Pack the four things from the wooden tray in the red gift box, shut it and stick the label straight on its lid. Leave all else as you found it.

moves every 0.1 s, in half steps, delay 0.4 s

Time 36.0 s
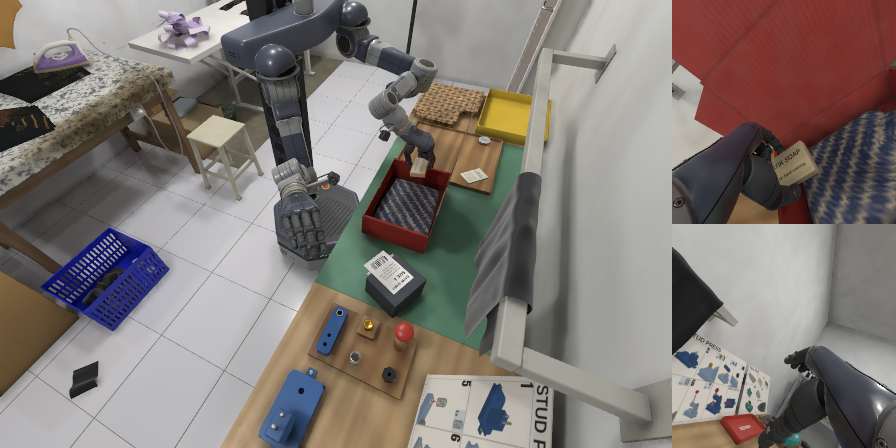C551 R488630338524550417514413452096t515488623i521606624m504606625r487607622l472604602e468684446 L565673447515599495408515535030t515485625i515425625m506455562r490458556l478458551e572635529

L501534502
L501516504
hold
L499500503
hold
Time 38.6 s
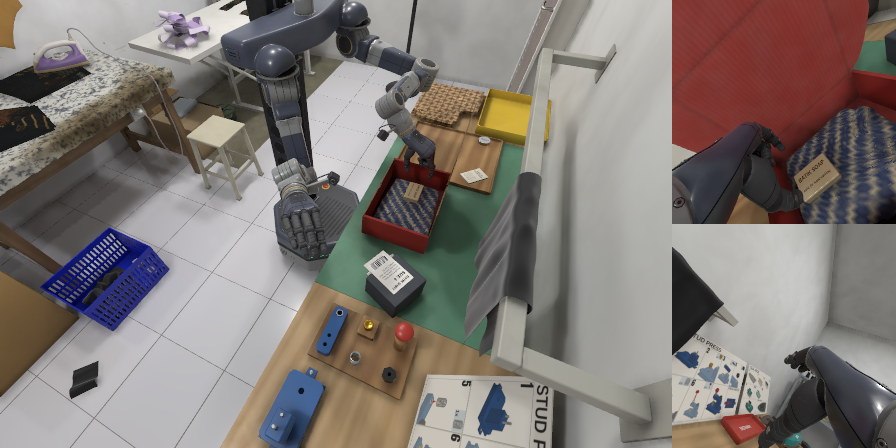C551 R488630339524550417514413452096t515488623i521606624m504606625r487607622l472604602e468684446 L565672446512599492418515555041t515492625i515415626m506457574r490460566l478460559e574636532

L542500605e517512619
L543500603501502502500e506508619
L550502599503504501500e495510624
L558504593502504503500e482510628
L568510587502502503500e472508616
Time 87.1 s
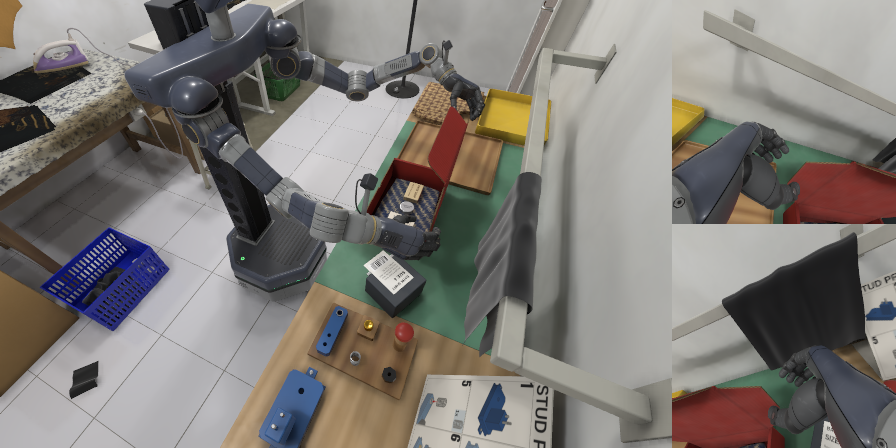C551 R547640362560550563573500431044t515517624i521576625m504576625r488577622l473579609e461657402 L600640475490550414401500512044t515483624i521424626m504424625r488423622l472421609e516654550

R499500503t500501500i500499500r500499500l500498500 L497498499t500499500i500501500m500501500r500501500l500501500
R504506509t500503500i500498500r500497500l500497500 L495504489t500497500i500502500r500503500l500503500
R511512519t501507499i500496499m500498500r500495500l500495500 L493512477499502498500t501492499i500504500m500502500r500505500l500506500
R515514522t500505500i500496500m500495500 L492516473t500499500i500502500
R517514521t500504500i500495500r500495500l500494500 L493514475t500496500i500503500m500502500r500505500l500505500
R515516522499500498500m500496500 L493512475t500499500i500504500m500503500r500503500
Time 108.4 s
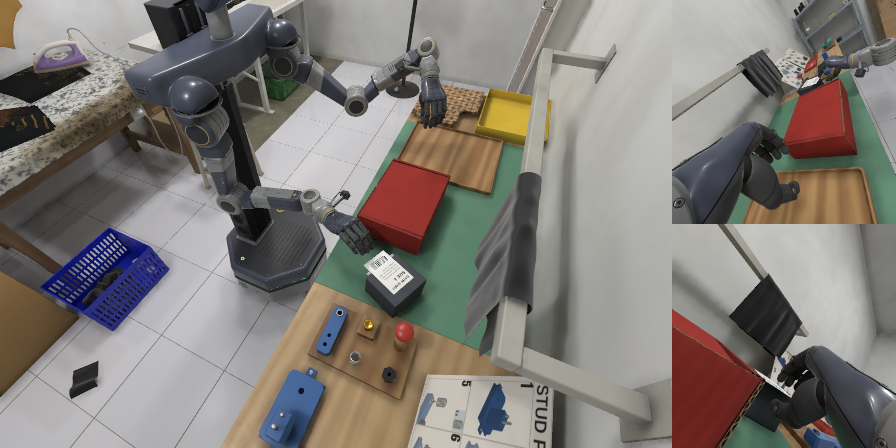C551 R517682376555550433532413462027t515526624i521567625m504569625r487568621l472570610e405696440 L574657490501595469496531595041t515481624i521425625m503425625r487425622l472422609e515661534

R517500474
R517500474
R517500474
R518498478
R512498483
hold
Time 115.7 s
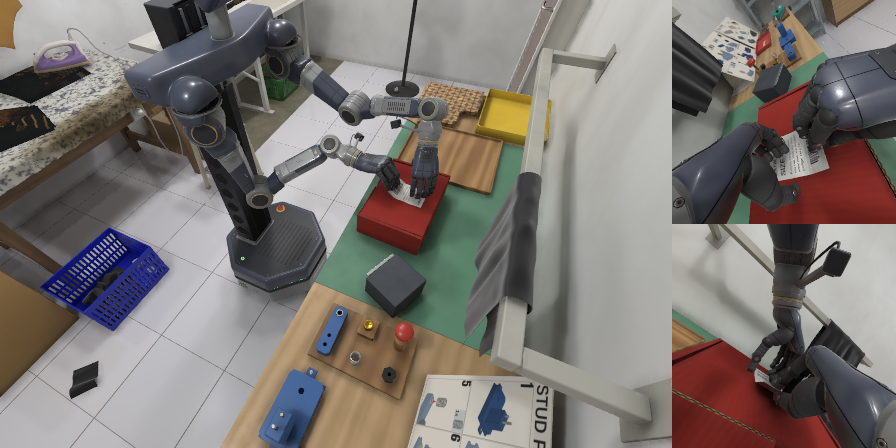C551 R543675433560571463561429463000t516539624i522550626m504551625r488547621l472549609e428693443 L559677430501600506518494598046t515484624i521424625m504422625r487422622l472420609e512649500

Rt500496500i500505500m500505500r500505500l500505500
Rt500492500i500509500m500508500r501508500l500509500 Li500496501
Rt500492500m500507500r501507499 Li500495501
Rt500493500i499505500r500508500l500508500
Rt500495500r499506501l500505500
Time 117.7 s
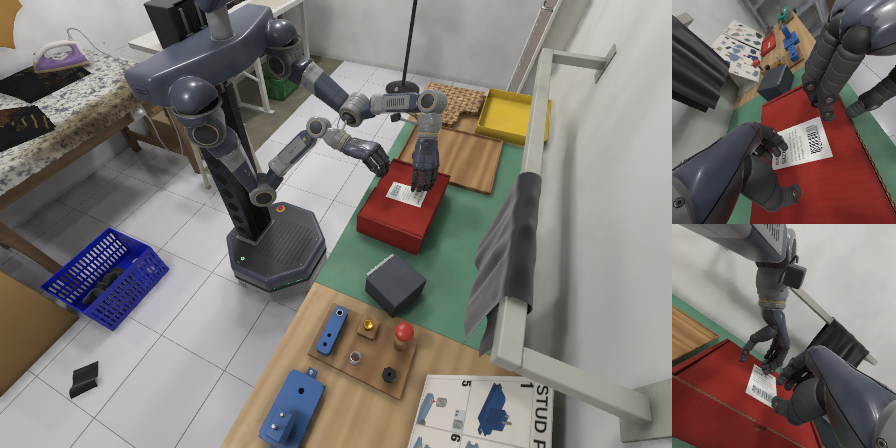C551 R532666439550582472572443460016t515531624i521562625m504562625r487563622l472564609e431691446 L560674438501600501514499599053t515486624i521417626m504420625r487419622l472417609e512655506

R498500496 L500522529494496501500m500499500
L500522509
L498514501
hold
hold
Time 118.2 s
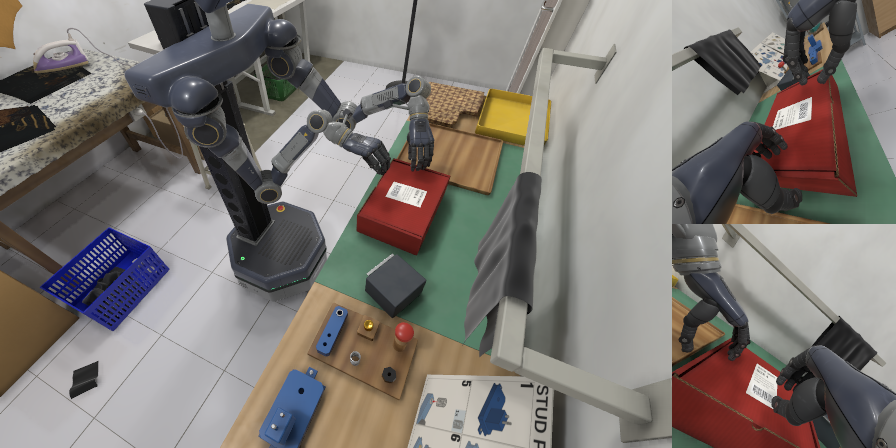C551 R532664440547585475575447460016t515531624i521562625m504562625r487563622l472564609e435690447 L562677462501598480498520598060t514491624i521416625m504416625r487415622l472413609e505673523

hold
Rt504502500i500505501m500501501
Rt526513497i502526501m500514505r500505501l500502501
Rt545531485i504554492m500546504r498527503l497510501 Lm500501501
Rt545547469i505565478m500572490r496558494l491531496
Rt521554458i504551474m501566479r496567480l487548483
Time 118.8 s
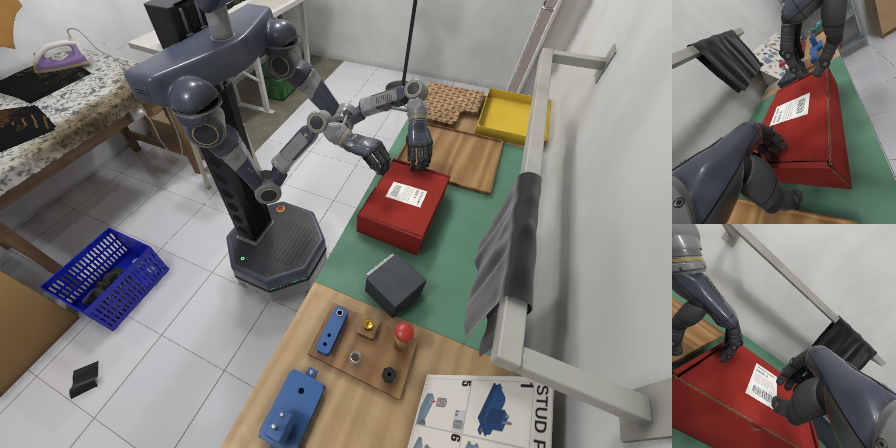C551 R532664439547585475575447460016t515531624i521562625m504562625r487563622l472564609e435690446 L562680463501598479497522598061t514491624i521416625m504415625r487415622l472413609e503674524

Rt496545463i502528479m501540478r497553473l491544477
Rt488527477m501517486
Rt495509491i500505495m500509491l501510491
Rt495504498m500507493r500503496l500504496
R504512500501500502500r500502497l500502498
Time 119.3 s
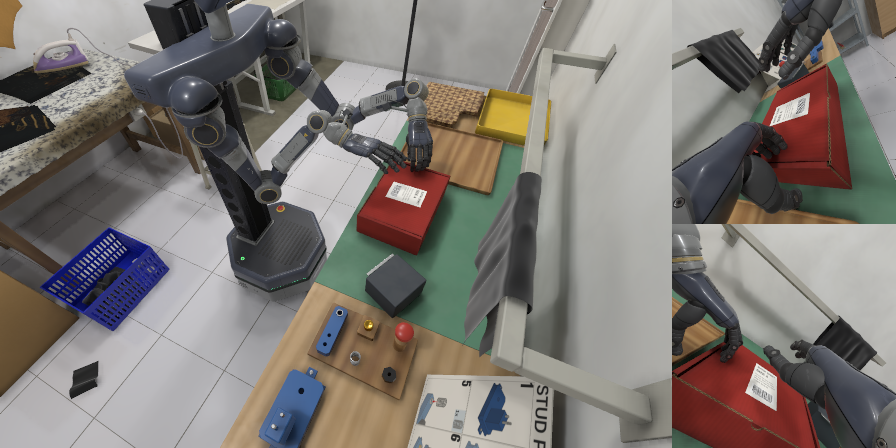C551 R532664439547585475575447460037t568586589i526635605m504639616r483628612l461605601e435690446 L562680463501598478497522598061t514491624i521416625m504415625r487415622l472413609e503674524

R513534500505500506500t496501501
R522560499508502512500r500501498
R530580499509502518500r500501498
R533586500509500520500r500502497
R532582498509500515500r500503497
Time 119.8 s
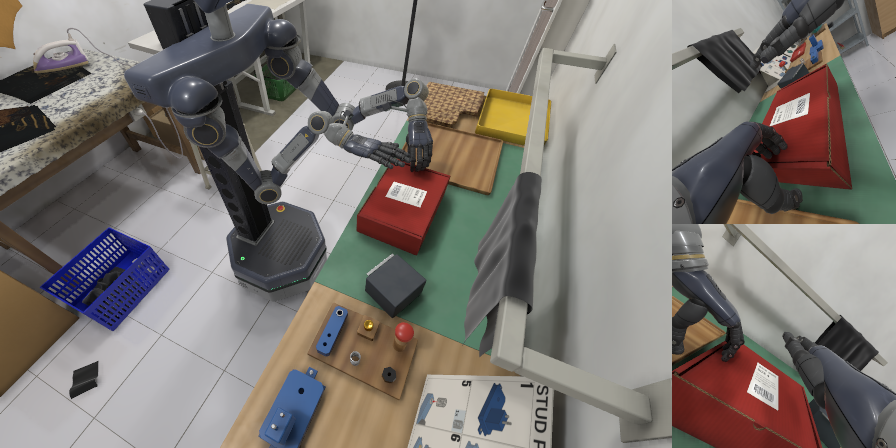C551 R533666439546586476576448460030t557604574i527643597m504654602r482644599l460622585e435690446 L562680463501598478497522598061t514491624i521416625m504415625r487415622l472413609e503674524

R528566498508500512500
R523542493r500503497
R517526494r500502497
R509522496
R491514504
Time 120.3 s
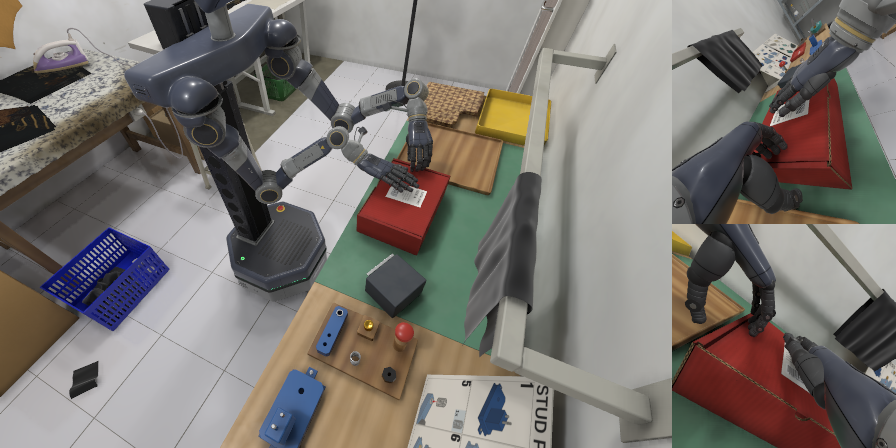C551 R541688439531593483582464456030t555604574i527643597m504654602r482644599l460623585e436690446 L562680463501598478497522598061t514491624i521416625m504415625r487415622l472413609e503674524

R464510517r500501499
R445508528m500499501r500499500
R438506532r499500499
R440504533m500498502r499500499
R439504531m500497503r500499501
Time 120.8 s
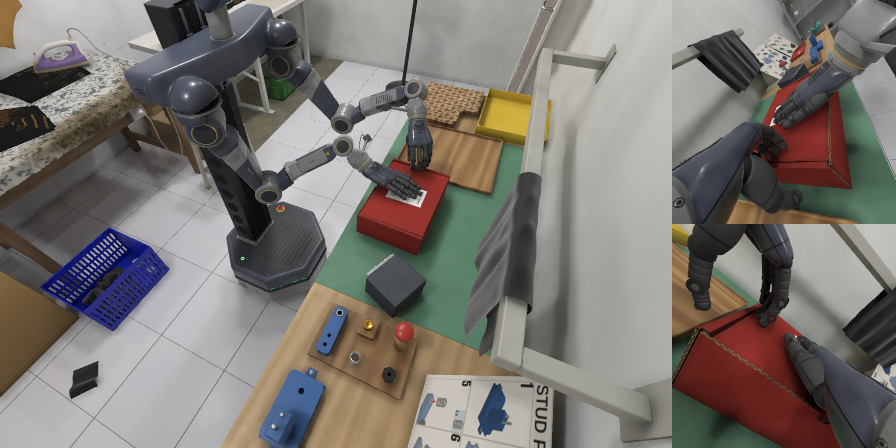C551 R542693439531594483582465456031t555604574i527644596m504655600r483646597l460623585e436690446 L562680463501598478497522598061t514491624i521416625m504415625r487415622l472413609e503674524

R442504514i500498502m500496504
R448504485i500497503m500496504
R471504463
R505504455m499497504r500499502 Lm500502500
R535504457m498498503
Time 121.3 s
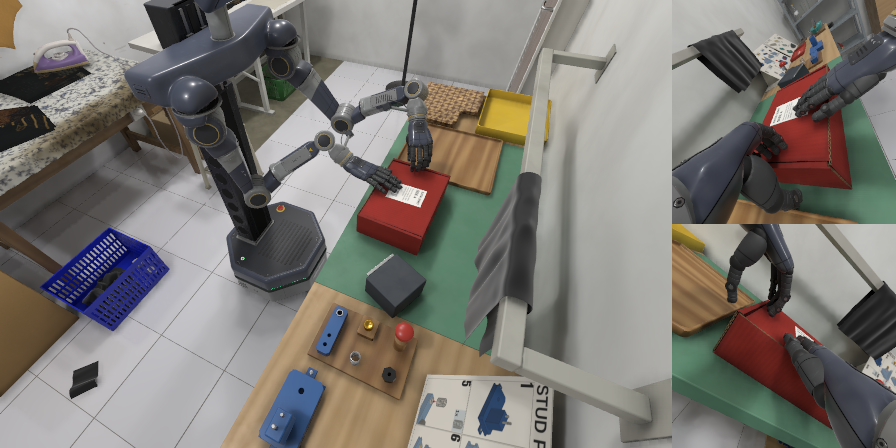C551 R527694447531593483582464456031t555604574i527645596m505655600r482646596l460623585e425694445 L562680463501598478497522598061t514491624i521416625m504415625r487415622l472413609e503674524

R550504461i500498502m498497504
R554504464r500499500
R555504467i500498503m500496505r500500499
R553504468r500499500e546484509
R548504471
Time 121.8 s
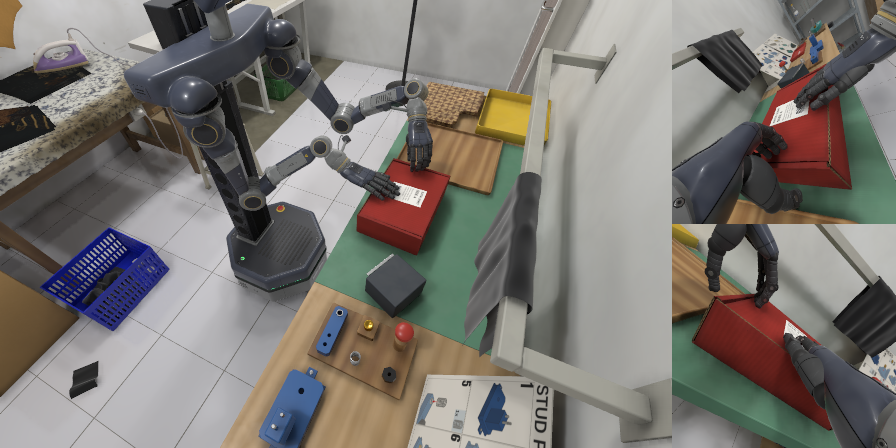C551 R527694438532593483582464456030t555604574i527643597m504654601r482645597l460623585e421694443 L562680463501598478497522598061t514491624i521416625m504415625r487415622l472413609e503674524

R534494479i499498502r500500501
R515474489
R488450494 L497492504m500501501l500499500
R463432496i500501499m500500499 L497466508501498502500
R440428495i500502498m500502497 L497446517497498499500t501503500i500497500m500497500r500497500l500497500
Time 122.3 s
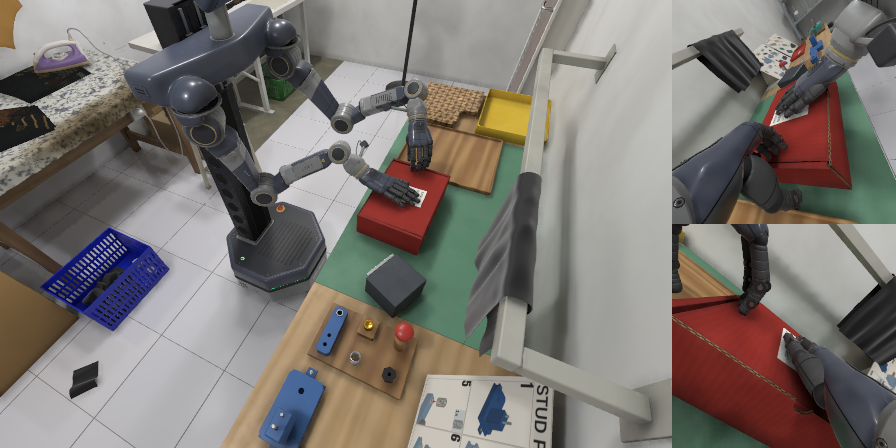C551 R542693430532593483582464456030t555604574i527643598m504654602r482644597l460623585e433691444 L562680463501598478497522598060t514491624i521416625m504415625r487415622l472413609e503674524

R427432495m500503497 L495444527493496499500
R424438494 L493454532488494499500t500505500i500495500m500494499r500495500l501498499
R424442494 L496466533487494500500l500498499
R433448494 L497474532487494500500t500505500i500495500m500495500r500495500l500495498
R447458496 L496474533487494500500
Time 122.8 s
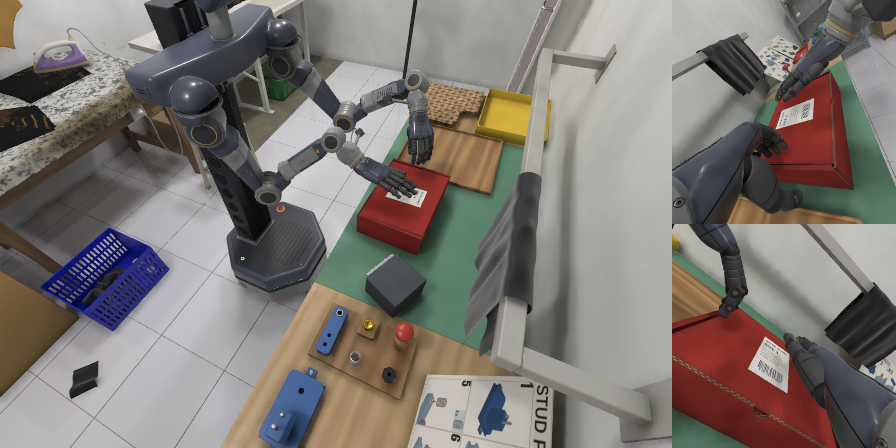C551 R534678429531594484583465456029t555604575i526643598m504652603r482645598l460623585e436690445 L562672466501597477496523597063t515492624i521414625m504415626r487413622l472411609e505672524

R465474497 L496474533487494500500t500505500i500495500m500495500r500495500l500495498
R484488499 L496474533488494499500t500504500i500496500l500498499
L495474531488494499500t500506500i500494500m500494500r500495500l500496499
L497474530487494500500i500496500m500496500l500498499
L497474530487494500500t500505500i500496500m500495500r500495500l500496498
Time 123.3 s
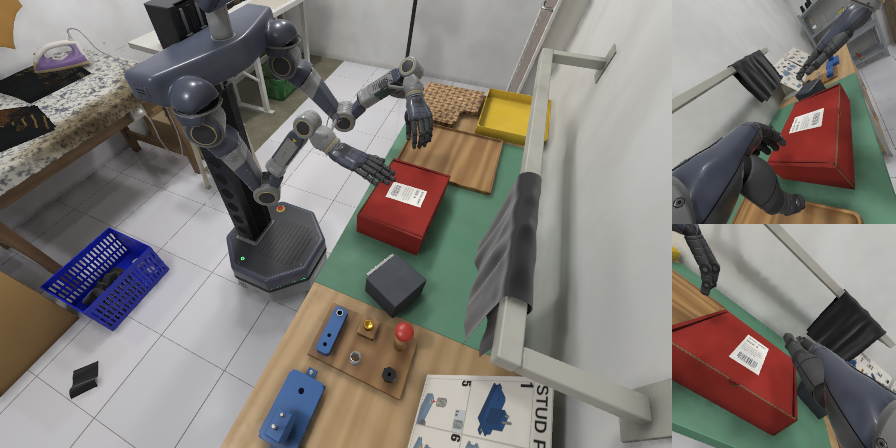C551 R517665427531594484583465456030t555604575i526643597m504653602r482645598l460623585e435690445 L561663475504594465490535593076t515498624i521408625m504408625r487407622l472406607e504674528

L496474533488494499500i500497500
L496480524490496498500
L496490511
R497500499
hold
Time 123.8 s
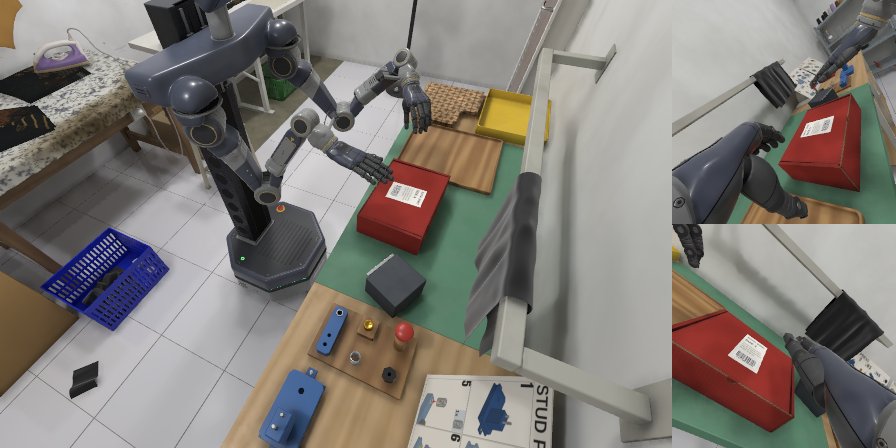C551 R516664427530594484583466456030t555604575i526643597m504653602r482645598l460623585e436690445 L561656483507589454485546587091t515507624i521400625m504400625r487400622l473403606e502676530

hold
hold
hold
hold
hold
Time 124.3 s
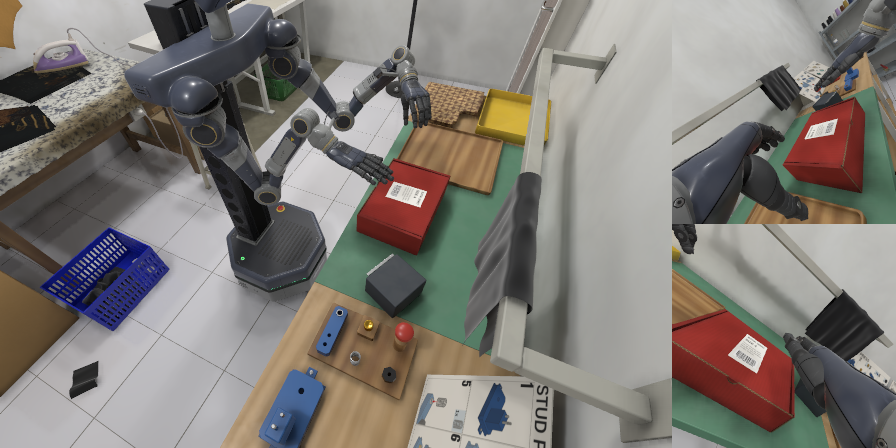C551 R516664427530594484583466456030t555604575i526643597m504653602r482645598l460623585e436690445 L561655485508587451485549586094t515508624i521399625m504399625r487399622l472401605e502676531

hold
hold
hold
hold
hold
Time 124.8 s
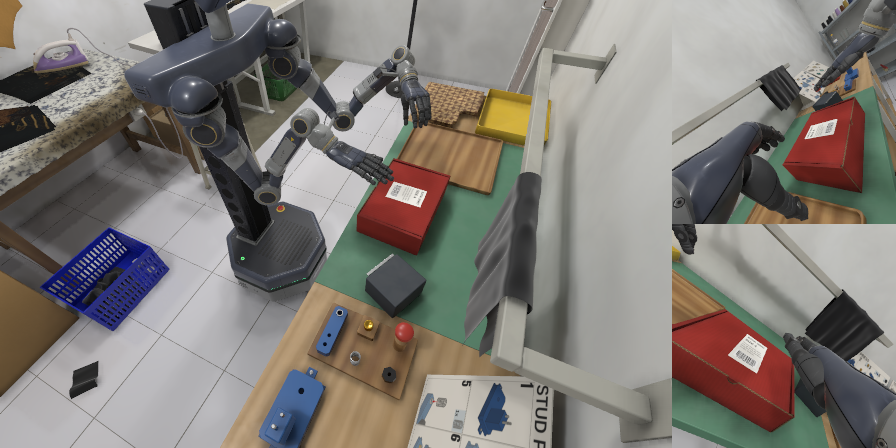C551 R516664427530594484583466456030t555604575i526643597m504653602r482645598l460623585e436690445 L561655485508587452485549586094t515508624i521399625m504399625r487399622l472401605e502676531

done
